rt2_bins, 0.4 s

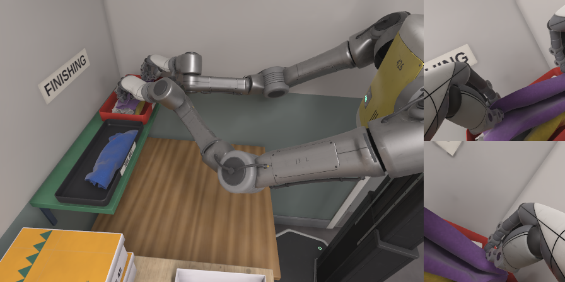R 909 -147 399, 58 -5 -82, 81 -13 58, 0, tips 19 50 132, 25 59 135, 6 57 135, -11 54 131. L 889 14 404, 57 -20 -79, -80 5 -59, 0, tips 18 -48 132, 25 -60 135, 6 -57 135, -11 -54 131. Base. Camera 363 647 885, 22 -71 -66, -94 -33 4

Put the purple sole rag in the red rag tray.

0 128 128 128 128 128 128 255 128 128 128 128 128 128 128 128 128 128 128 128 128 128 128 129 127 127 254 128 128 128 128 128 128 128 128 128 128 128 128 128 128 128
